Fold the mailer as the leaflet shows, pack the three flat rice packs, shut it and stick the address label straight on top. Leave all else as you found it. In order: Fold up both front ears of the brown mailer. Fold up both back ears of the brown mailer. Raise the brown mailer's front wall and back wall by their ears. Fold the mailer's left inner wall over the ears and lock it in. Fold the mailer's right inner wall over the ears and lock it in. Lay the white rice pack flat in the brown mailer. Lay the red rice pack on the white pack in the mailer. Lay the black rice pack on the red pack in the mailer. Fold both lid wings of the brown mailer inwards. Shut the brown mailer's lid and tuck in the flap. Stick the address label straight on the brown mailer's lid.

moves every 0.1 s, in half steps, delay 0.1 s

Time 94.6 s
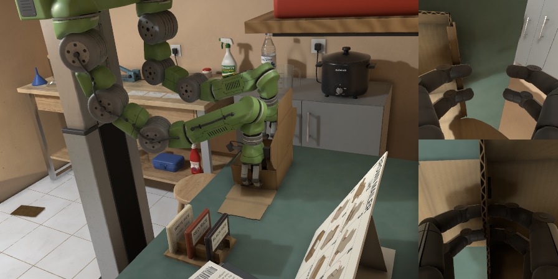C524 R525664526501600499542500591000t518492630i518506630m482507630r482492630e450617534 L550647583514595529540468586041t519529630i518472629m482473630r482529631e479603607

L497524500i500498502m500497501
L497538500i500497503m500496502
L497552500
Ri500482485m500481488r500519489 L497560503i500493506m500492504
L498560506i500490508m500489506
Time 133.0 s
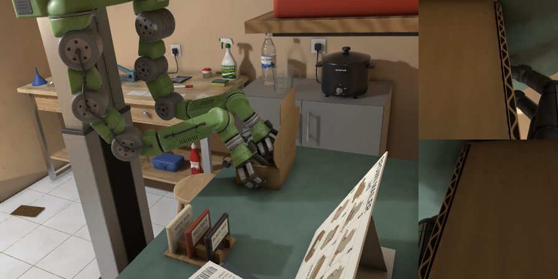C524 R532665525550577460550512586005t518489629i518510627m482510629r482489629e426625540 L554664574559578479540495592021t519519630i518482630m482481630r482519630e453626625

hold
L503506500
hold
hold
L493502505500502503500
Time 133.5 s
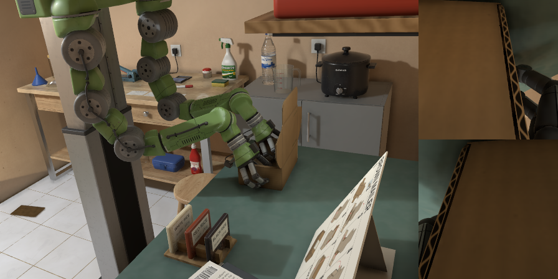C524 R534665525549577460550512586005t518489629i518510627m482510629r482489629e427625540 L555664573555581480539496592021t519519630i518482630m482481630r482519630e455626624

L487498507503504513500
L481496511506504518500
L480496509506502521500
L485498506504502514500
R496506499500500500500
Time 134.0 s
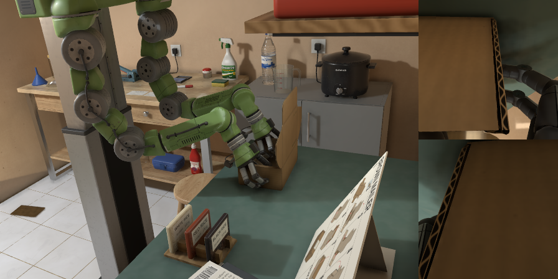C524 R534665525549577460550512586005t518489629i518510627m482510629r482489629e427625540 L551664575545587482542497591021t519519630i518482630m482481630r482519630e457625623

L497500500500500503500
hold
hold
Rt501510493i500490493m500484490r500517489 Lt500498500i500501500m500501500r500499500
Rt500504497i500495497m500493496r500508496 Lt500495500i500504500m500505500r500496500
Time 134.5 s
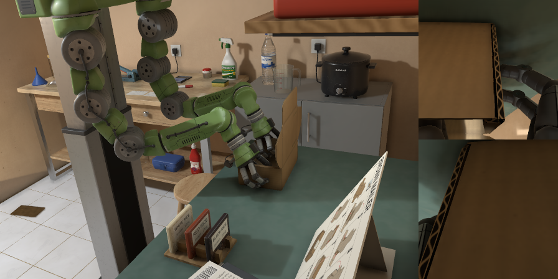C524 R534665525549577460550512586005t518489629i518510627m482510629r482489629e427625540 L551664575542589482542498591021t519519630i518482630m482481630r482519630e458624623

Rt500499500i500500501m500499500r500501500
Ri500501500m500501500r500499500 Lt500496500i500504500m500505500r500496500
Rt500498500i500502500m500502500r500499500 Lt500497500i500504500m500505500r500496500
Rt500498500i500503500m500503500r500498500 Li500504500m500505500r500496500
Rt500496500i500505501m500504501r500497500 Lt500497500i500504500m500505500r500496500
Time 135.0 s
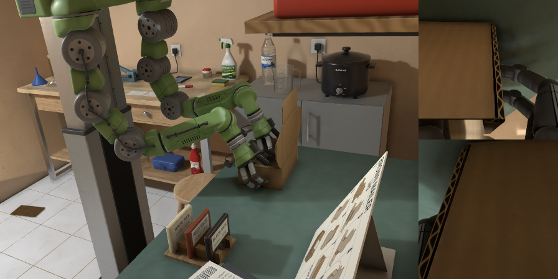C524 R533665525549578460550512585008t518487630i518511626m482512629r482487630e427625540 L551664575542589482542498591010t519513630i518487630m482488630r482514630e458624623

Rt500497500i500505501m500503501 Lt500497500i500505500m500499500r500495500
Ri500505501m500502500 Lt500497498i500505497m500506497r500494497
Lt500493494i500513492m500514491r500487491
Ri500504502 Lt500488491i500520486m500521485r500480486
Ri500504502
Ri500504502
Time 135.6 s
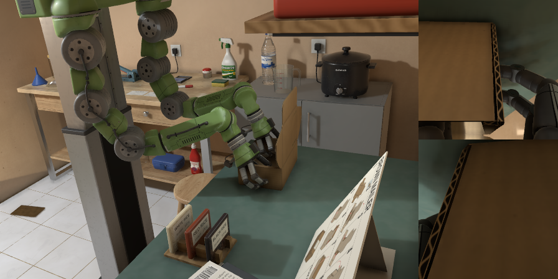C524 R533665525549578460550512586014t518483630i518514626m482515629r482484630e427625540 L551664575542589482542498591005t519510629i518490630m482490630r482511630e458624623

hold
Ri500504503
hold
R497504500i500505503
R496496499501498498500
R493488499506494499500
R494490498511492499500i500504503
R497500497514490499500i500499501m500501501r500499500
R498514496511492499500m500502501
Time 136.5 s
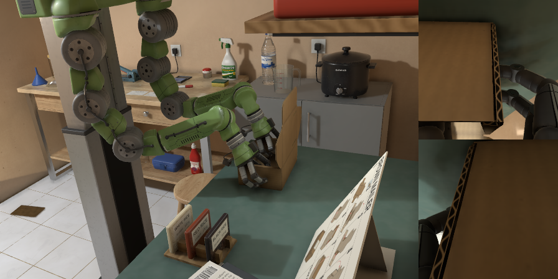C524 R533664525550580466547508588020t518483630i518519629m482515629r482484630e426625539 L551664575542589482542499591004t519510629i518490630m482490630r482511630e458624623

R498524496505494497500i500498501
R498532496501496496500t501499501m500502501r500499501
R497540495i500500501
R496552492499496494500
R495564491498496493500i500502503
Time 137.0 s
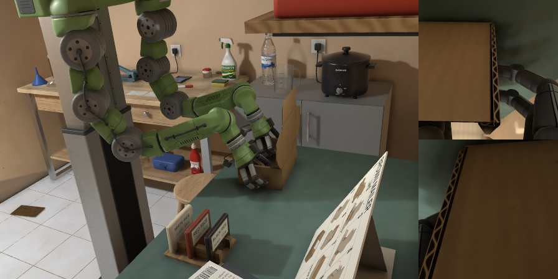C524 R534666526551580469546505589017t519482631i518515627m482517630r482483631e426625539 L550664575542589482542499591004t519510629i518490630m482490630r482511630e458624622

R492564488i500504506
R492564488i500505508
Rt499502501i500505509r500501499
Ri500506510
R490564487t500502500i500506507m500498499r500503498
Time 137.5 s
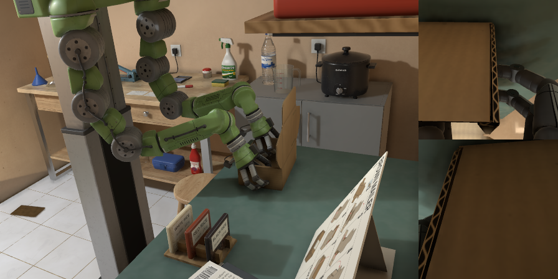C524 R534666527552580470546504589017t519481630i518514625m482517630r482482631e426625539 L550664575542589482542499591004t519510629i518490630m482490630r482511630e458624622

Rt500503499i500502505m500495498r500506498
R490562487t500505498i500499503m500493497r500509496
R489552488
R490536490498496499500i500499504r500507497
R491520492498494499500t500503499i500500504m500500501r500505498
R491504492498492499500t501502500i500502505m500502502r500504499
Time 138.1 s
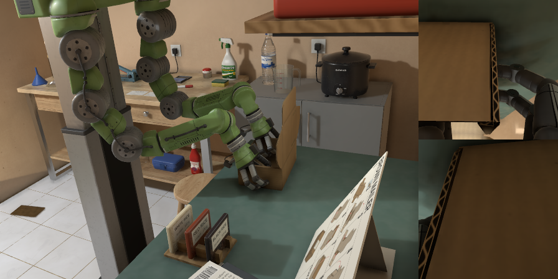C524 R534666526551580469547504588015t518483630i518514625m482511628r482484630e426625539 L550664575542589482542499591004t519510629i518489630m482490630r482511630e458624622

R487492494503490503500t501501500m500503502r500503499
R480482496508490509500i500503504m500503501r500502499
R474486500515490517500m500503501
R472494506519492521500i500501501m500504501r500498500
R481500508513494516500t500499500i500501501r500497501
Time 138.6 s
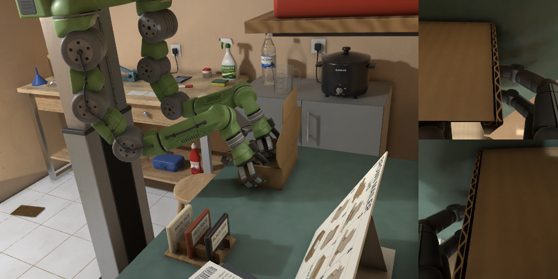C524 R531664526545585474544504590017t519483630i518517629m482514630r482485630e427624539 L551664575542589482542499591004t519510629i518490630m482490630r482511630e458624622

R491500505m500503501
hold
Rm500501500
hold
Lt499490493i500519486r500481486
hold
R497500500
hold
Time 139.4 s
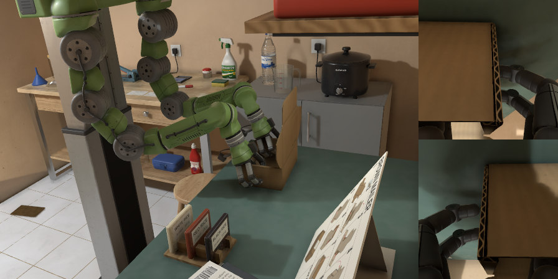C524 R528664527540590480541502591019t519482630i518517630m482518630r482483631e428624538 L551664575542589482542499591004t519510629i518490630m482490630r482511630e458624623

hold
R498500499
hold
R501498498498502499500
R508494496495504491500
R515492494491504485500
R516494493488504483500
R515498494489504486500
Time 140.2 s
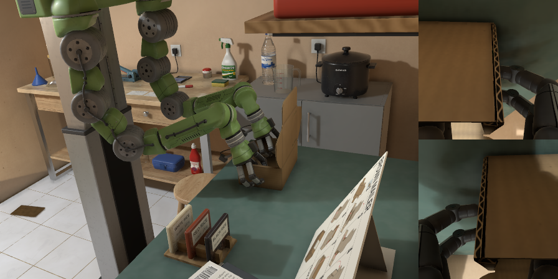C524 R530664526543588478543502590019t519482630i518517630m482518630r482483631e427624538 L551664575542589482542499591004t518510629i518490630m482490630r482511630e458624623

R511506496492504488500
R505510497496502492500
R501508498
R498504499
hold
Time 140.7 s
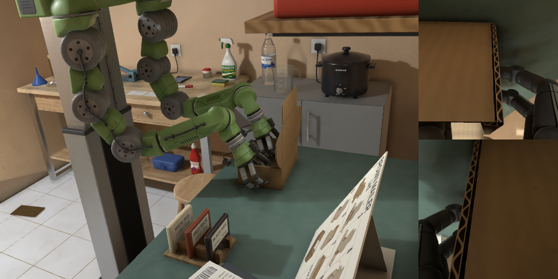C524 R533664525550581471545504589019t519482630i518517630m482518630r482483631e425625539 L551664575542589482542499591004t518510629i518490630m482490630r482511630e458624623

hold
R497514497498500499500
R497524495498500496500
R495532496
R495544493498500496500
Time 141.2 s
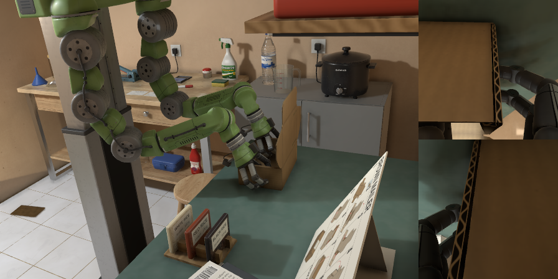C524 R533664525551581471545503589019t519482630i518517630m482518630r482483631e425625539 L551664575542589482542499591004t518510629i518490630m482490630r482511630e458624623

R495556493495500493500
R495568491
R495570491
hold
R507506495502500501500 L507506495502500501500
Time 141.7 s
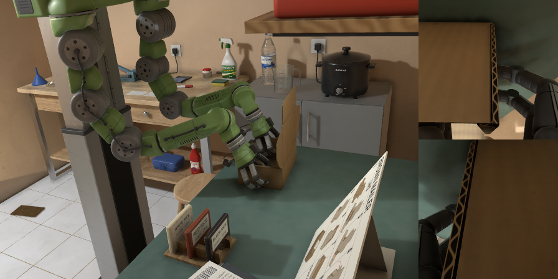C524 R534665526552581473543503590019t519482630i518517630m482518630r482483631e427625538 L550663576543589482541499591004t518510629i518490630m482490630r482511630e458624622

hold
hold
hold
hold
R483498502498500499500 Lt500493496i500513492m500514492r500486491
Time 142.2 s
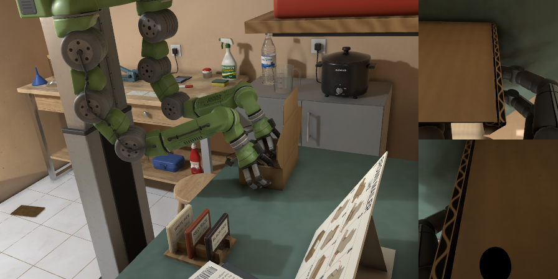C524 R535665525549583474544502590019t519482630i518517630m482518630r482483631e428625538 L551664575542589482541498591004t518510629i518490629m482490629r482511629e458624622

R475492506502500504500 Lt500498499i500504498m500504498r500496498
R470488509507498511500 Lt500501500i500499500m500499500r500501500
R470488512510498513500 Lt500502500
R477494510 Lt500502500i500498500m500498500r500502500
R491498505502500504500 Lt500502500i500498500m500498500r500502500
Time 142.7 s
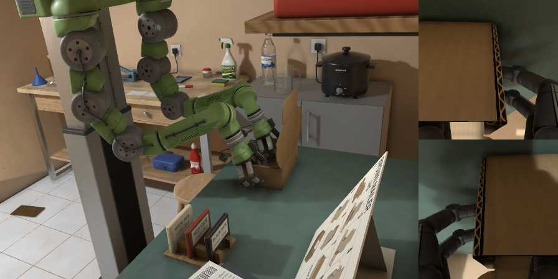C524 R529663527543588478543501590019t519482630i518517630m482518630r482483631e427624538 L551664575542589482542498591008t518512630i518489630m482489630r482512630e458624622

Lt500507500i500492500m500492500r500507500
R500498500 Lt500508500i500491500m500491500r500508500
Lt500506501i500493501m500493501
Lr500503501
L497496500
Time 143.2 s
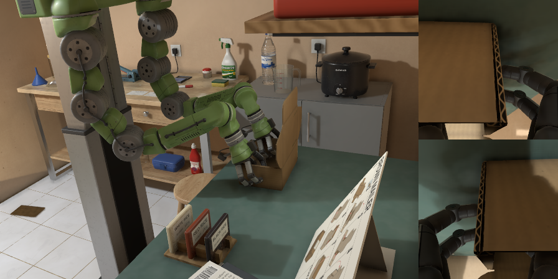C524 R529663527542588478543502590019t519482630i518517630m482518630r482483631e427624538 L551664575542589483542498591025t518520630i518480630m482480630r482520630e458624622

R497500497 Lm500499500
L497498500
hold
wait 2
R499494502e503494500 L497494500e500494500
R499482502e503482500 L497482500e500482500
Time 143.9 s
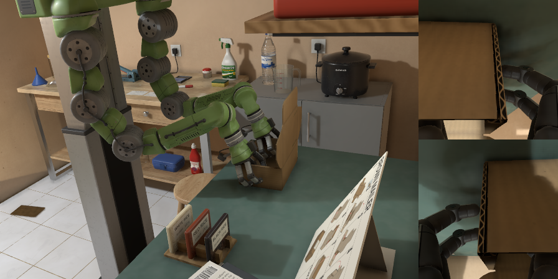C524 R528663527542588478543502590019t519482630i518517630m482518630r482483631e427624538 L551664575542589482542498591025t518521631i518480631m482479631r482521631e458624622

R497466500e502466501 L497466500e500468500
R497452500e503456500 L499452502e501458498
R498444499e504452501 L499442502e503454500
R500444500e504454501 L497446500e503454500
R498452499e503456500 L498452499e501454498
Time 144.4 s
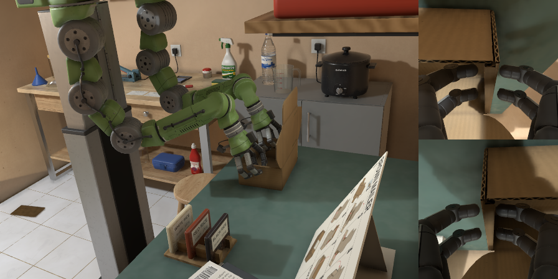C524 R528656527542588478543502590019t519482630i518517630m482518630r482483631e427616538 L551656575542589482542498591025t518521631i518480631m482479631r482521631e458616622

R497458500e500456500 L498458499e500456500
R497456500e500454500 L500456500e500456500
R497458500e500454500 L499458502e500456500
R499468502e500458500 L497468500e499458502
hold
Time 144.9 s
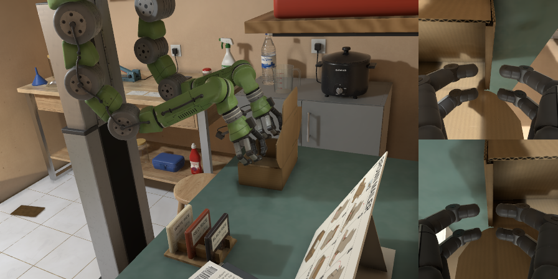C524 R528643527542588478543502590019t519482630i518517630m482518630r482483631e427604538 L551644575542589482542498591025t518521631i518480631m482479631r482521631e458605622

hold
hold
L500496500
hold
Li500499500r500501500
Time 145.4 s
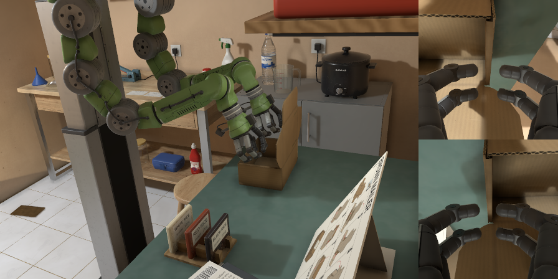C524 R529641527542588478543502590019t519482630i518517630m482518630r482483631e427601538 L551642575542589482542498591025t518521631i518480631m482479631r482521631e458602622

Lt500506506i500493506m500494506r500506506
Lt500519514i500477515m500478515r500523515
Lt500539517i500459517m500459517r500541517
Lt500541510i500455509m500455509r500545509
Lt500530503m500468502
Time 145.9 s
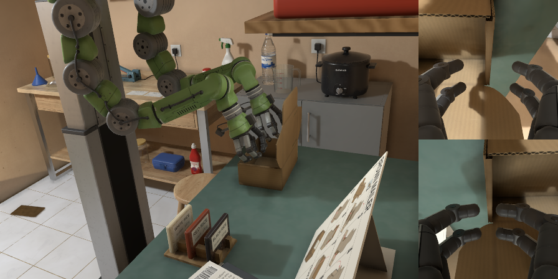C524 R528641527542588478543502590019t519482630i518517630m482518630r482483631e427601538 L551642575542589482542498591065t518540645i518458645m482459645r482541645e458602622

Lt500518498i500484498m500484498r500516498
Lm500494499
hold
Rt500500501
Rt500494506i500507506m500506506r500494506
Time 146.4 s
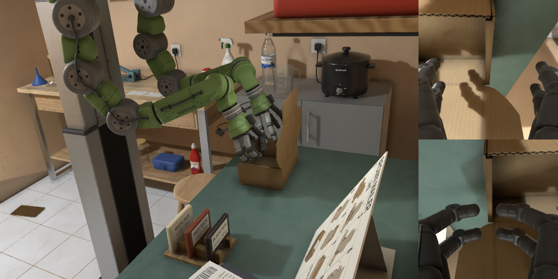C524 R529641527542588478543502590019t519482630i518517630m482518630r482483631e427601538 L551642575542589482542498591126t518574647i518426646m482426647r482574647e458602622

Rt500478515i500524515m500523515r500476515
Rt500457517i500544517m500544517r500456517
Rt499454510i500548510m500549510r500451509
Ri500534502
Rt500483498i500517498m500517498r500483498
